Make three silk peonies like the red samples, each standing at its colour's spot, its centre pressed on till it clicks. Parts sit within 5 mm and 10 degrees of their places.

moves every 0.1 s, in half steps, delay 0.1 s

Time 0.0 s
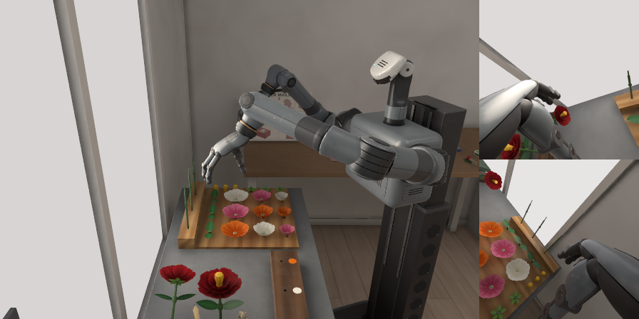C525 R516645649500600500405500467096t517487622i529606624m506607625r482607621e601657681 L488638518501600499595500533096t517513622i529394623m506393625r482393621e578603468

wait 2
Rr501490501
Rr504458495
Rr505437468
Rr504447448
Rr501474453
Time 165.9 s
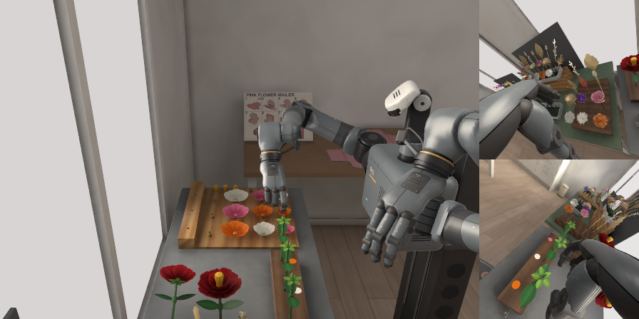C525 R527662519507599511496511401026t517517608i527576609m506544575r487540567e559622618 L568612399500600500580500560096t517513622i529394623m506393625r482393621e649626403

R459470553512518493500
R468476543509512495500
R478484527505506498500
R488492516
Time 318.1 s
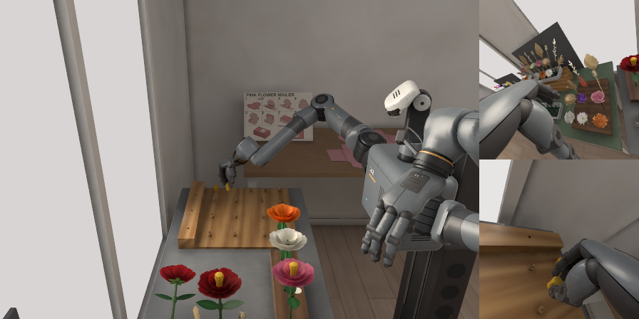C525 R487701620500600501427500568014t516530623i525560625m506561624r487541557e585624639 L568612399500600500580500560096t517513622i529394623m506393625r482393621e649626403

R516460403500466500500e506482496
R514458402500466500500
R515458400499466497500
R516458401499466497500
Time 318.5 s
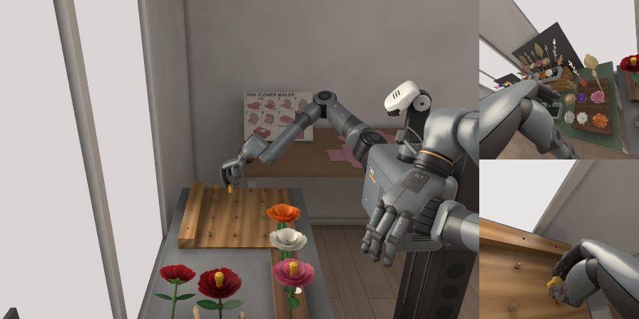C525 R490693601500600501414499551014t516530623i525560625m506561624r486543556e586621638 L568612399500600500580500560096t517513622i529394623m506393625r482393621e649626403

R516458403500466500500
R516458403500466500500
R515458400498466499500e481482484
R515458400498466499500e480476482
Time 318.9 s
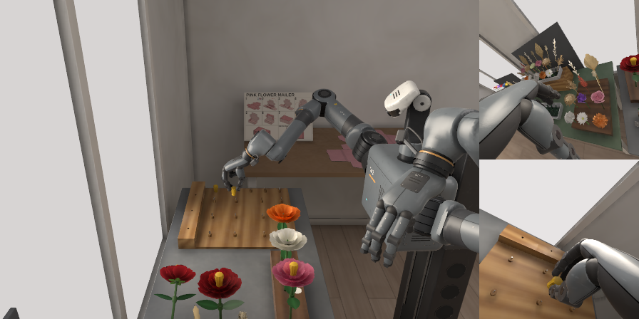C525 R494684580500600501404500527014t516530623i525560625m506561624r486543556e583619636 L568612399500600500580500560096t517513622i529394623m506393625r482393621e649626403

R515458400500466500500e475476477
R516458403500466500500
R516456403500466500500
R516458403498466499500
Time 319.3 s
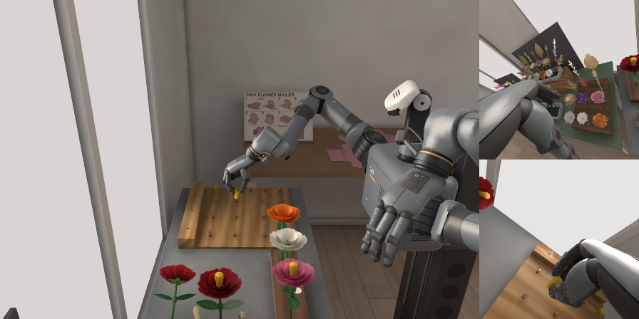C525 R498674557500600501400500499014t516530623i525560625m506561624r486543556e576613630 L568612399500600500580500560096t517513622i529394623m506393625r482393621e649626403

R518458402498466499500e472476466
R520458403500466500500e473474463
R526456404500466500500e475476464
R532458406500466500500e477478465
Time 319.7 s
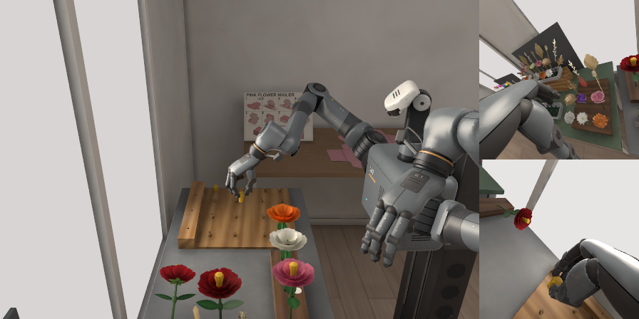C525 R502665535500600501404500474014t516530623i525560625m506561624r486543556e570608622 L568612399500600500580500560096t517513622i529394623m506393625r482393621e649626403

R537458409498466499500e480478464
R543458410498466499500e481480462
R545462411500466500500e481482462
R548468410500466500500e479482456
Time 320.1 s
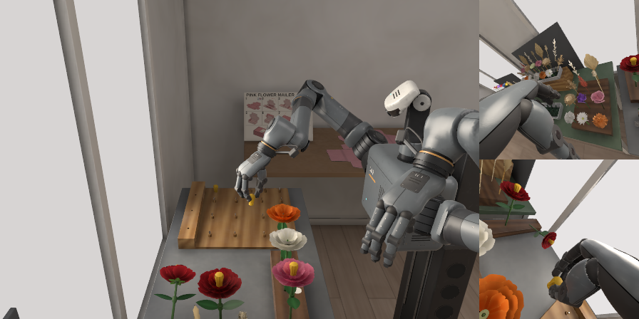C525 R511656516500600502413500450014t516530623i525560625m506561624r486543556e566604613 L568612399500600500580500560096t517513622i529394623m506393625r482393621e649626403

R549476408498468499500e477484451
R549484408498472499500e476486448
R545494415500478500500e476490444
R539500423499486502500e479490446
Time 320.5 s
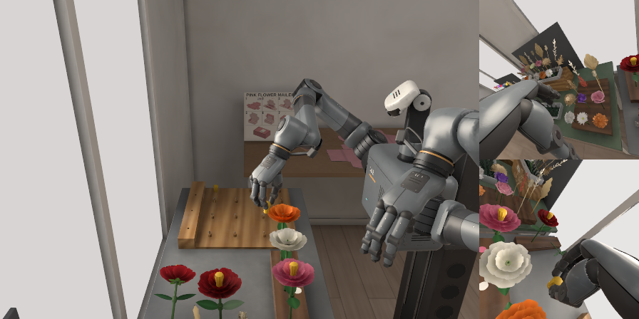C525 R520653499500600501425501434014t516530623i525560625m506561624r486543556e562601605 L568612399500600500580500560096t517513622i529394623m506393625r482393621e649626403

R532506438497492501500
R524510454498496499500
R517510470
R510506483
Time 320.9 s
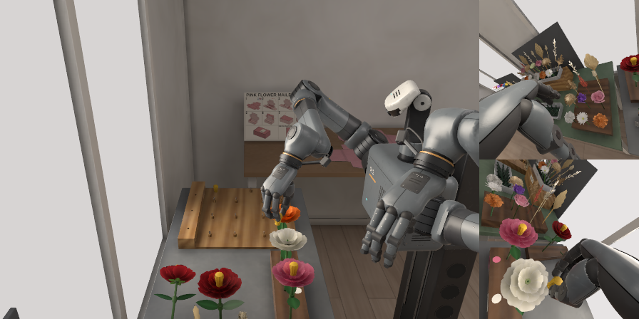C525 R527654486500600501428501430014t516530623i525560625m506561624r486543556e558600595 L568612399500600500580500560096t517513622i529394623m506393625r482393621e649626403

R504502491t501510497i500494498m500497499
hold
hold
hold
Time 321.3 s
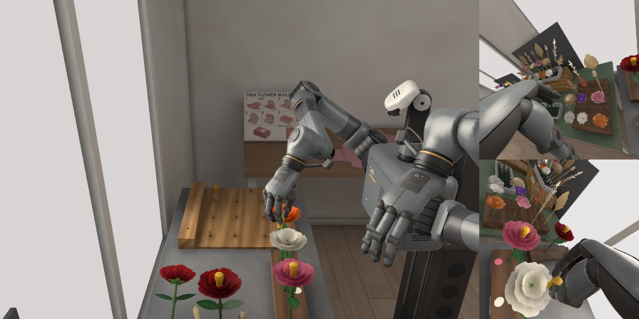C525 R528655485500600501428500430014t516530623i525560625m506561624r486543556e557600592 L568612399500600500580500560096t517513622i529394623m506393625r482393621e649626403

R511506496
R522514491
R530518488
R531520486
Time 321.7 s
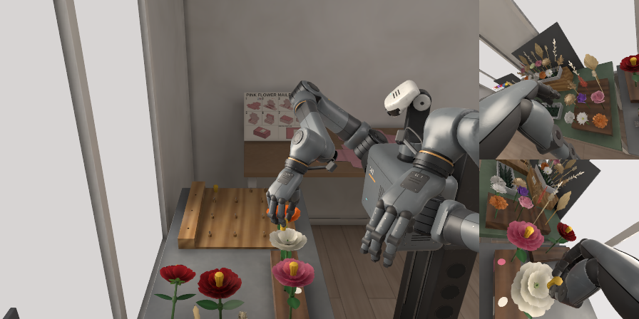C525 R532657483500600501428500430014t516530623i525560625m506561624r486543556e557600591 L568612399500600500580500560096t517513622i529394623m506393625r482393621e649626403

R521518488
R511514492
R501510498
R496508500
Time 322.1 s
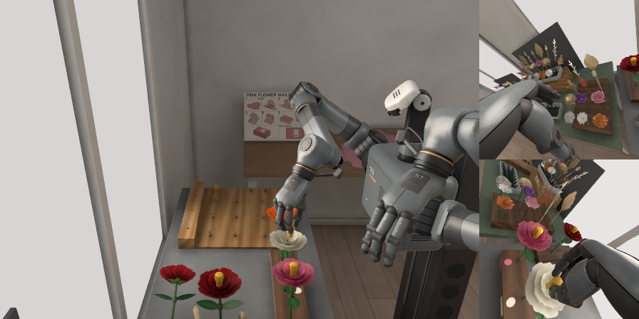C525 R535660481500600501428500430014t516530623i525560625m506561624r486543556e556600589 L568612399500600500580500560096t517513622i529394623m506393625r482393621e649626403

R494506499e502498496
R496506500
R497504501
R497504501
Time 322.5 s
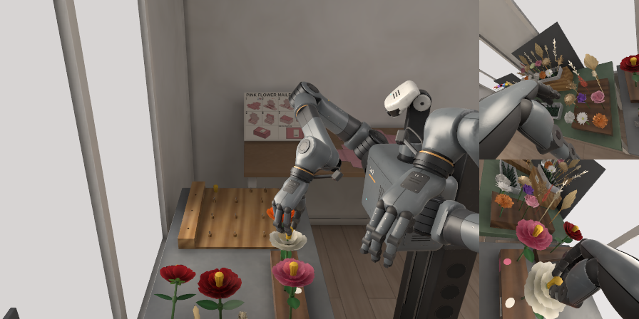C525 R534662481500600501428500430014t516530623i525560625m506561624r486543556e556600589 L568612399500600500580500560096t517513622i529394623m506393625r482393621e649626403

R496506500
R496506498
R499506497
R499506497
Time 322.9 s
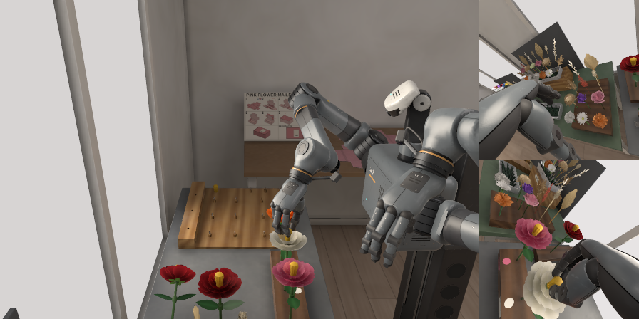C525 R533663481500600501428500430014t516530623i525560625m506561624r486543556e556601588 L568612399500600500580500560096t517513622i529394623m506393625r482393621e649626403

hold
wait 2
R499498497t503518495i499491497m500493498r500499501
R498500495t504529489i499485494m500488495
R497500492t505532486i499483493m500486494
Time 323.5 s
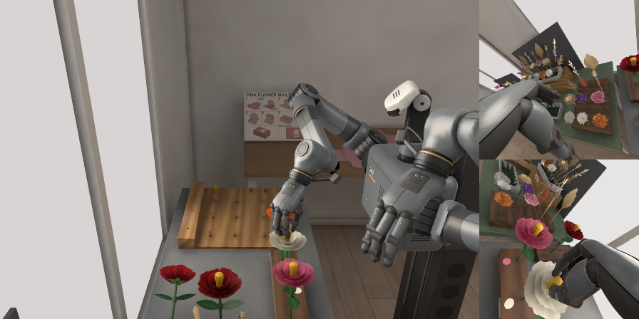C525 R533663480500600501428500430014t516530623i525560625m506561624r486543556e556601588 L568612399500600500580500560096t517513622i529394623m506393625r482393621e649626403

R495500493t505533486i498481492m500484493
R495498493r500501500
R496500494
R500504496
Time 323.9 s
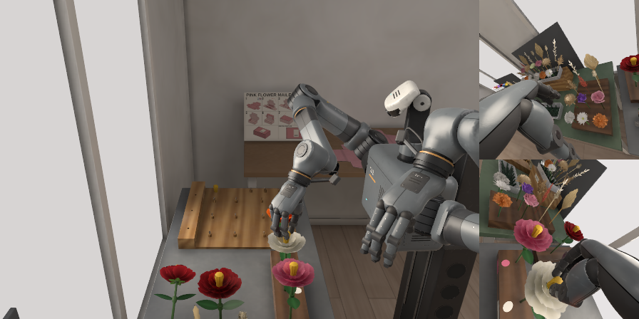C525 R532663479500600501428500430011t516532623i525559625m506560625r486542557e555601586 L568612399500600500580500560096t517513622i529394623m506393625r482393621e649626403

R501508498
R500510500
R499516502
R499520502
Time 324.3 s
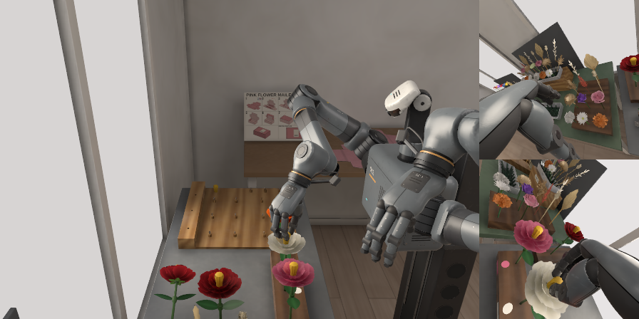C525 R532664478499600501428500430011t516531623i525559625m506560625r486543557e555602586 L568612399500600500580500560096t517513622i529394623m506393625r482393621e649626403

R499524502
R499526502
R499526502t504532486i499483493m500483492
hold
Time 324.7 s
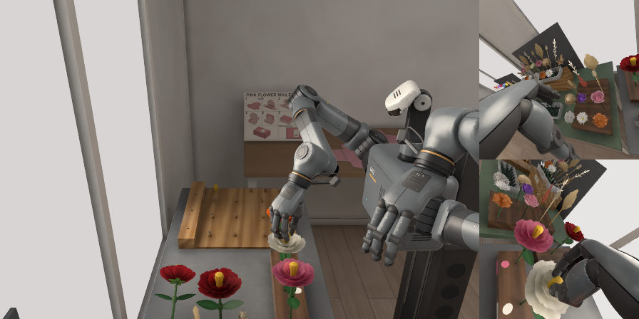C525 R532664478499600500428499430011t516532623i525559625m506560625r486543557e554602586 L569611399500600500580500560096t517513622i529394623m506393625r482393621e649626403

hold
R497530501t505534484i498481492m500482491
R497532501t505536483i498480492m500481490
R498534504t505536482
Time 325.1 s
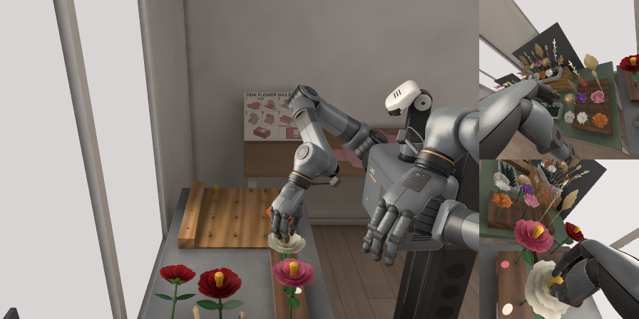C525 R532665478498600500428499430011t516532623i525559624m506560625r486543557e554602585 L569611399500600500580500560096t517513622i529394623m506393625r482393621e649626403

R498536504i498480491
hold
hold
R496538503
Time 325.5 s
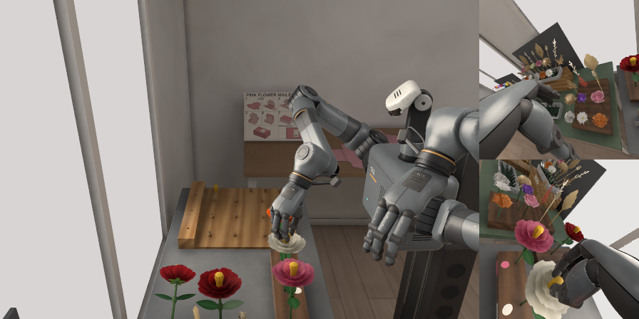C525 R532665478498600500428498430011t516531622i525558624m506560624r486543557e554602586 L569611399500600500580500560096t517513622i529394623m506393625r482393621e649626403

R496540503
R498542504
R498544504
hold
hold
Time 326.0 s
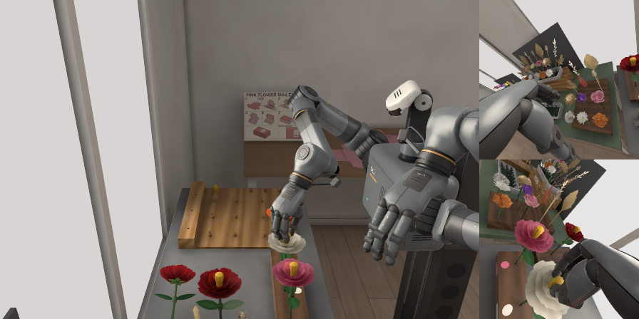C525 R532665478498600499428498430011t516531622i525558624m506560624r486543557e554603585 L569611400500600500580500560096t517513622i529394623m506393625r482393621e649626403

R497546505
R497548505
R497550505
R498552504
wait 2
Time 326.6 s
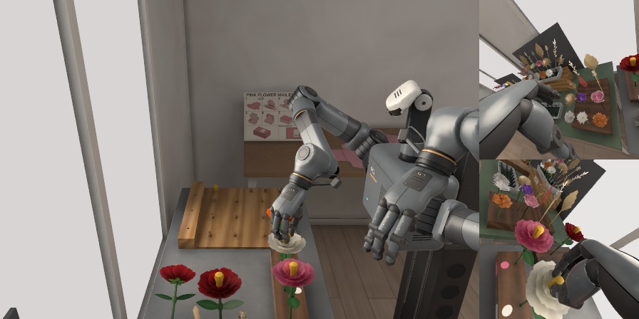C525 R532666478498600500429498430008t516533622i524556624m506559623r486543557e554603585 L569611400500600500580500560096t517513622i529394623m506393625r482393621e649626403

hold
hold
hold
hold
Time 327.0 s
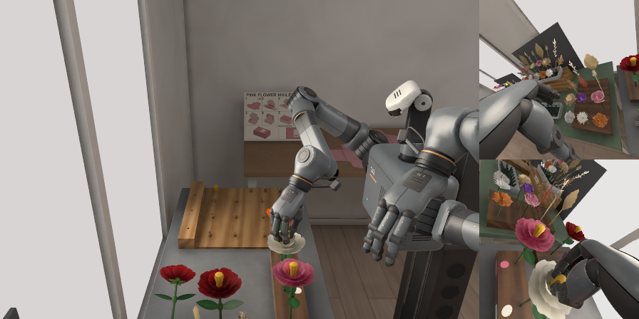C525 R532667478497600499429497430007t516534621i524556624m506560623r486543557e554603585 L569611399500600500580500560096t517513622i529394623m506393625r482393621e649626403

R497538505
hold
hold
hold
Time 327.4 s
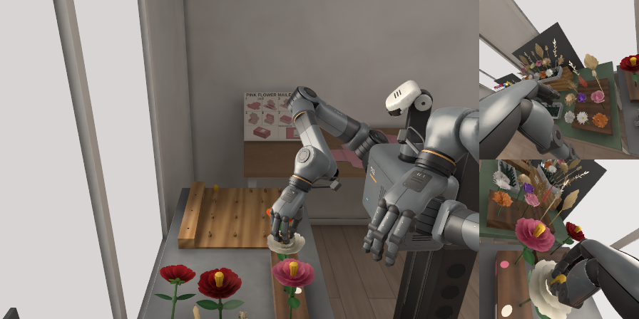C525 R532667477497600499429497430007t516534621i524556623m506560623r486543557e553603585 L569611399500600500580500560096t517513622i529394623m506393625r482393621e649626403

hold
hold
hold
R497532505
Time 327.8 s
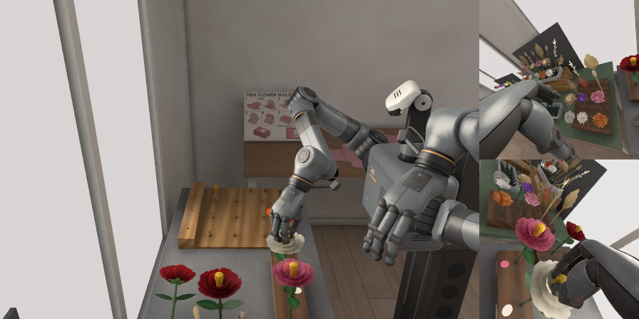C525 R532667478497600499429497430007t516534621i524555623m506560623r486543557e553603585 L569611399500600500580500560096t517513622i529394623m506393625r482393621e649626403

R499516506t504528489i499487495m500484494r500500499e501498498
R500500504t503519494i499492497m500489496e506490501
R499496502t501507499i500497499m500496499
R499498502t500500499i500500499m500500499r500500501
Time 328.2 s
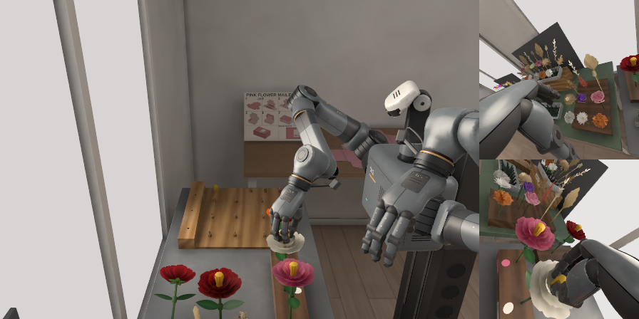C525 R532666478499600501428500430009t516533622i524556624m506561624r486543556e554602585 L568612399500600500580500560096t517513622i529394623m506393625r482393621e649626403

Rt500500499i500501499m500501499r500500501
Rt500499499i500501499m500501499
Rt500498500i500502500m500502500
Rt500497499i500502500m500504500
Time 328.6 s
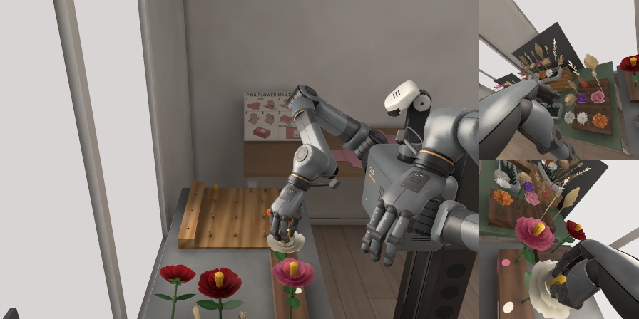C525 R532666478499600501428500430012t516531622i525558623m506562623r486543557e554602586 L568611399500600500580500560096t517513622i529394623m506393625r482393621e649626403

Ri500502500
R500500500t500495500i501506500m500506501r500500501
R499498502t500492502i501511501m500509502r500499504
R499494502t500490503i501513502m500509502r500499505
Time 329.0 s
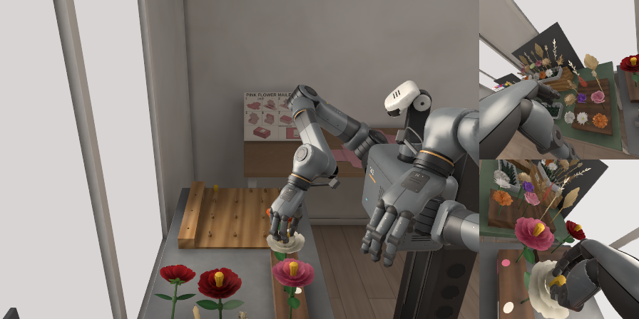C525 R532666478499600501428500430016t517530621i525561623m506565623r486543557e554602586 L568612399500600500580500560096t517513622i529394623m506393625r482393621e649626403

R497492501t500489503i501512502m500509502r500499505
R500492500t500490503i501509501m500508502r500499505
R502492501t500492502i501507501r500499504
R501492503t500499500i500499500m500501500r500499504
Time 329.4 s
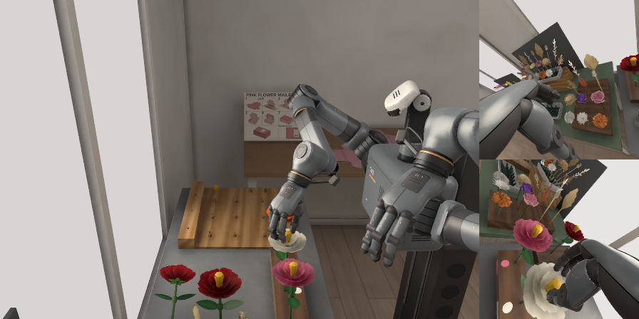C525 R531664478500600501428500430037t517520624i526574625m506574625r487541564e555601586 L568612399500600500580500560096t517513622i529394623m506393625r482393621e649626403

R503494504t501507499i500498500m500498499r500499502
R506498505t501510498i500496499m500496499r500500499
R507500508t500504500i500496500m500495500r500499500
R507500508t500503500i500498500m500499500r500500499
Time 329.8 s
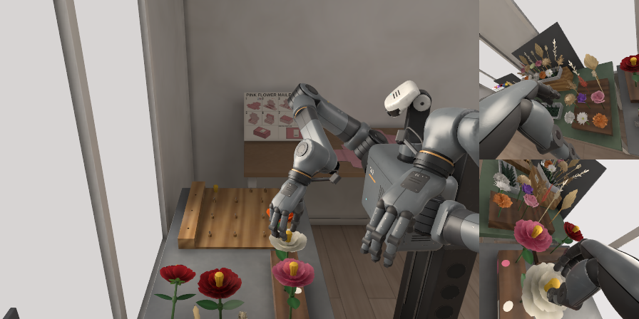C525 R532663480499600501428500430028t517526623i526571624m506571624r487541566e555601587 L568612399500600500580500560096t517513622i529394623m506393625r482393621e649626403

R507500508t500501500i500498500m500499500r500500498
R507500508t500499500m500499500r500500501
R506500505
R505500504
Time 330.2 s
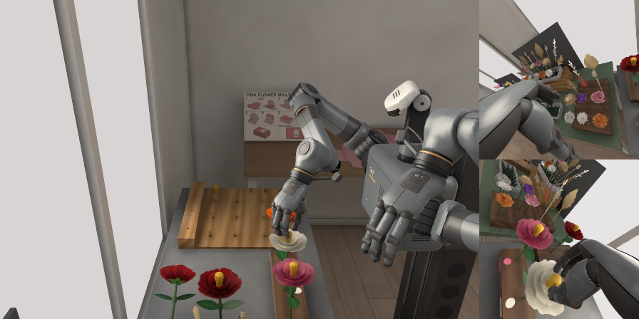C525 R534663481500600501428500430027t517526623i526569624m506570624r487540565e556601589 L568612399500600500580500560096t517513622i529394623m506393625r482393621e649626403

R503500504
hold
hold
R497494496
R494486495t500496500i500503500m500503500
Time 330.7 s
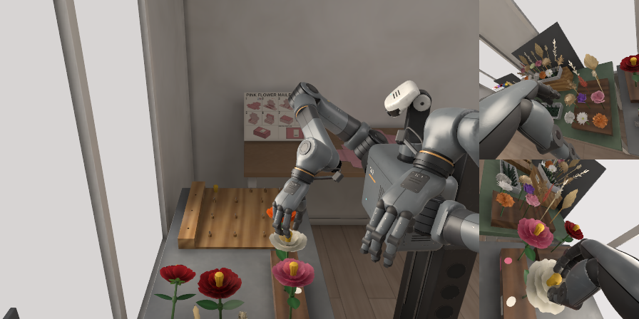C525 R534663481500600501428500430027t517525624i526569624m506569625r487540567e556600589 L568612399500600500580500560096t517513622i529394623m506393625r482393621e649626403

R494472499t500495500i500504500m500504500
R492462507500502500500
R483470527500504500500e514490522
R469488550500506500500e514498540
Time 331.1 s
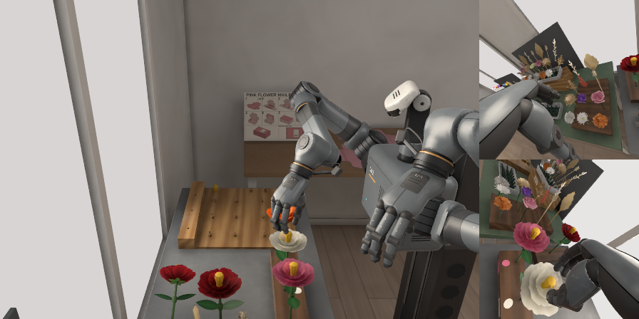C525 R533657481500600501428500431035t517521624i526573624m506573625r487540567e557599589 L568612399500600500580500560096t517513622i529394623m506393625r482393621e649626403

R456502572500510500500e513508555
R446508585500514500500e516514563
R443508590500516500500e521516563
R444510593500518500500e522516560
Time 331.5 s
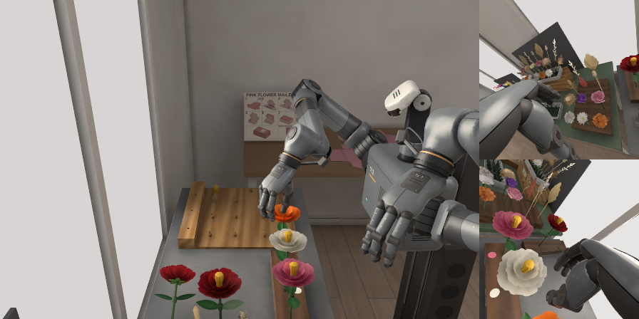C525 R524656495500600501423500436036t517520624i526573624m506573625r487540567e560600600 L568612399500600500580500560096t517513622i529394623m506393625r482393621e649626403

R446512589502520501500e523516553
R446518589502522501500e521518548
R444524589500522500500e520522545
R446530589500520500500e521522544
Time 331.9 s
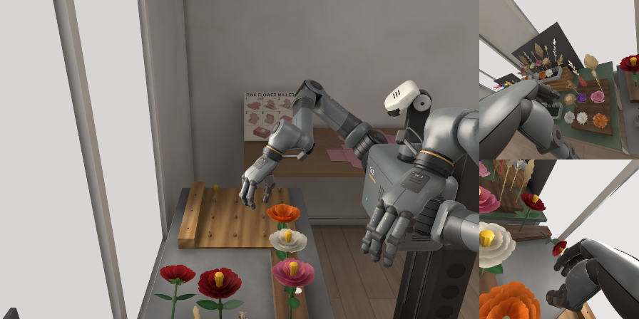C525 R510660517500600501414500450036t517520624i526573624m506573625r487540567e566605615 L568612399500600500580500560096t517513622i529394623m506393625r482393621e649626403

R452532590500520500500e523522540
R458532593502520501500e525522541
R466534594502520501500e527522540
R471534597500520500500e532522540
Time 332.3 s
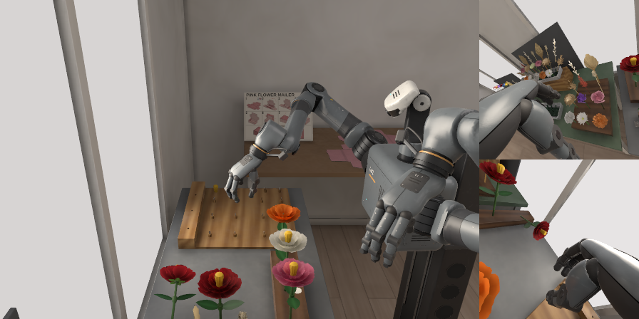C525 R501666534500600501408500461036t517520624i526573624m506573625r487540567e570609622 L568612399500600500580500560096t517513622i529394623m506393625r482393621e649626403

R475534599500520500500e535522539
R475534599500522500500e535520534
R475534599500522500500e533518529
R474534601502520501500
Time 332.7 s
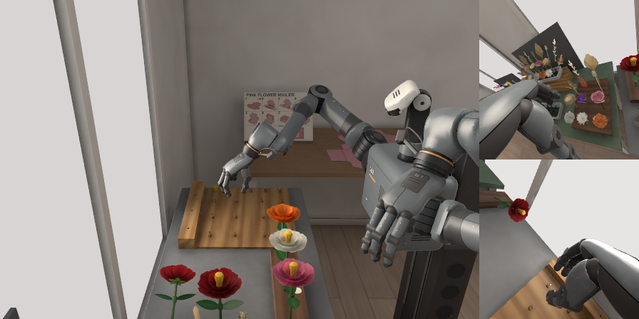C525 R495673555500600500403500476036t517520624i526573624m506573625r487540567e577614631 L568612399500600500580500560096t517513622i529394623m506393625r482393621e649626403

R475534599502520501500
R477534598500520500500
R476534600500520500500
R476536600500520500500
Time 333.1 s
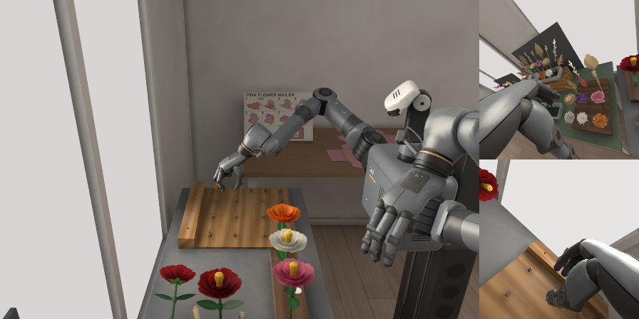C525 R490681576500600500400500491036t517520624i526573624m506573625r487540567e584618636 L568612399500600500580500560096t517513622i529394623m506393625r482393621e649626403

R476534597500520500500
R475534599502522501500e510506507
R475534599502520501500
R476534600500520500500
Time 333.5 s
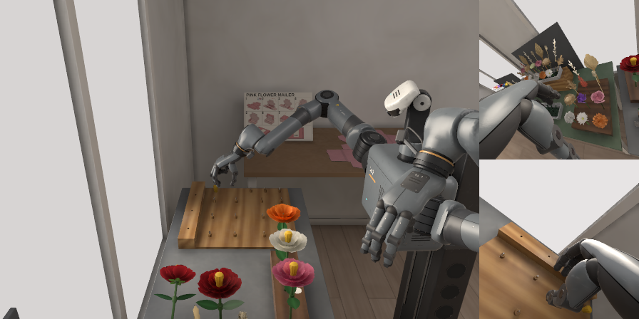C525 R484689600500600501400500508036t517520624i526573624m506573625r487540567e587621639 L568612399500600500580500560096t517513622i529394623m506393625r482393621e649626403

R476534600500520500500
R475534599502520501500
R476534597502518501500
R476532595500516500500
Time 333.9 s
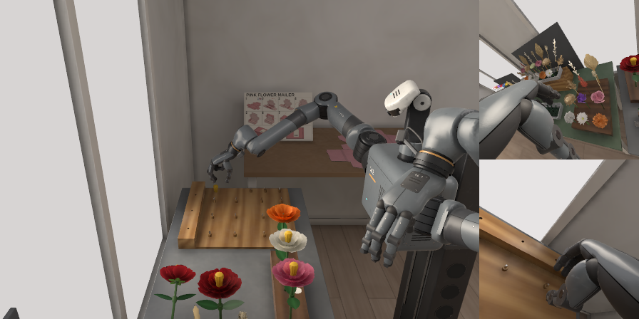C525 R478697622501600501403501523036t517520624i526573624m506573625r487540567e586624639 L568612399500600500580500560096t517513622i529394623m506393625r482393621e649626403

R477530589500512500500e481508493
R479528581502508501500
R482520565501506503500
R489518550
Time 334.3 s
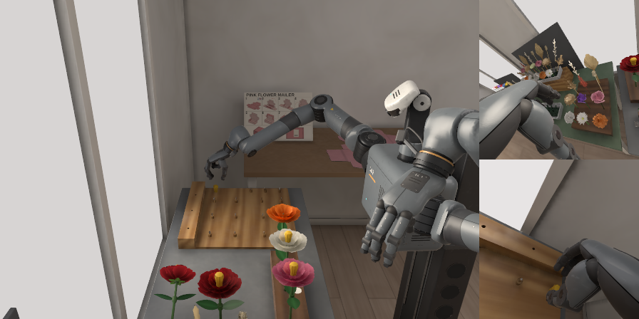C525 R473703640501600501405501530036t517520624i526573624m506573625r487540567e582626638 L568612399500600500580500560096t517513622i529394623m506393625r482393621e649626403

R492510534
R497506521
R497502510
R499500502
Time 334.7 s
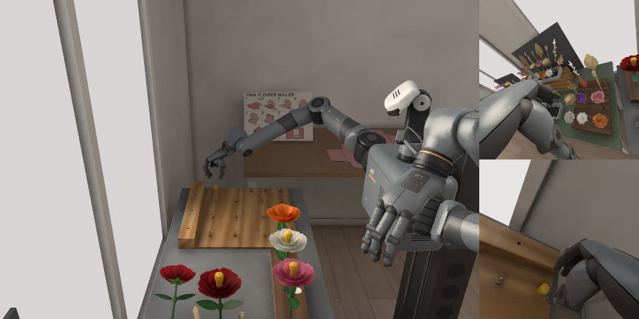C525 R472705647500600500405500531036t517520624i526573624m506573625r487540567e581628638 L568612399500600500580500560096t517513622i529394623m506393625r482393621e649626403

hold
hold
R500510500
R503522499
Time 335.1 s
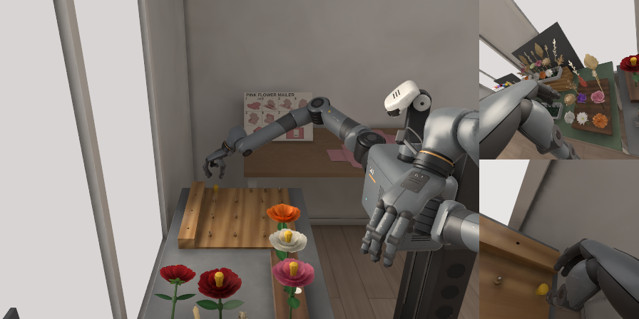C525 R472705647500600500405500531036t517520624i526573624m506573625r487540567e581628638 L568612399500600500580500560096t517513622i529394623m506393625r482393621e649626403

R503534499501500498500
R501538498
R498538499
R500536500t500504500i500498500m500497500
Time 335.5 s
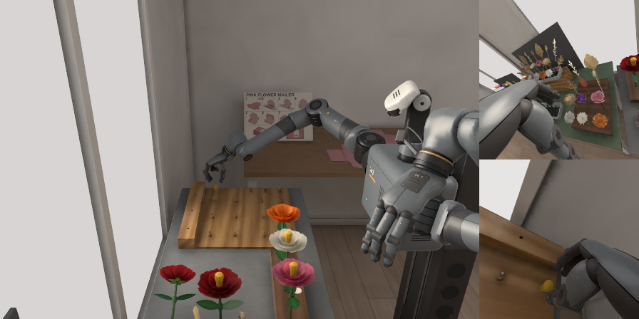C525 R472711647501600501405501531036t517520624i526573624m506573625r487540567e579630637 L568612399500600500580500560096t517513622i529394623m506393625r482393621e649626403

R500528500t500506500i500496500m500495500
R502518501i500496500m500495500
Rt500505500i500496500m500495500
R500502500t500504500i500496500m500495500
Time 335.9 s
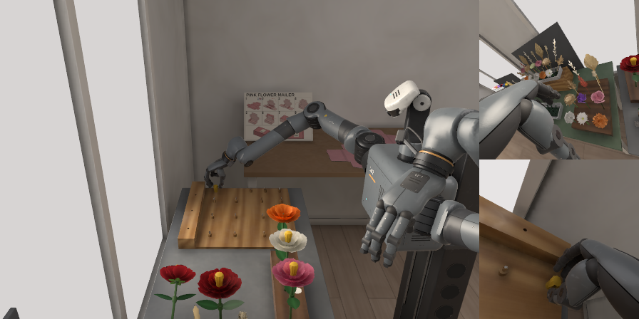C525 R472717647501600501405501531028t517525624i526570624m506569625r487540567e578632637 L568612399500600500580500560096t517513622i529394623m506393625r482393621e649626403

Ri500496500m500495500
Rt500503500i500496500m500495500
Rt500504500i500496500m500495500
Rt500504500i500496500m500495500
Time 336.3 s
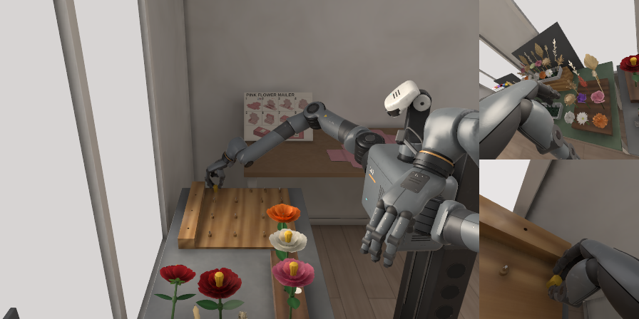C525 R472718647501600501405500531019t517529624i525565624m506563625r487540567e578633637 L568612399500600500580500560096t517513622i529394623m506393625r482393621e649626403

Rt500499500i500495500m500500499
Rt500502499i500499500m500498499
Rt500507498i500499499m500497498r500500499
Rt501512497i500498499m500495499r500500497
